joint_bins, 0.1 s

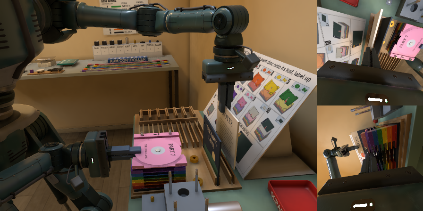R joints 31 24 -98 105 115 72 13, 388 26 83, 93 36 -2, -2 0 -100, 0. L joints 82 19 -80 58 80 -92 -30, 594 136 179, 0 -1 -100, -94 -35 0, 3. Torso joints 404. Base. Camera 603 -435 421, -28 88 -39, 96 29 -5

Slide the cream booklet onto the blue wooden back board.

128 128 128 128 127 128 129 17 133 128 131 128 130 122 128 0 128 128 128 128
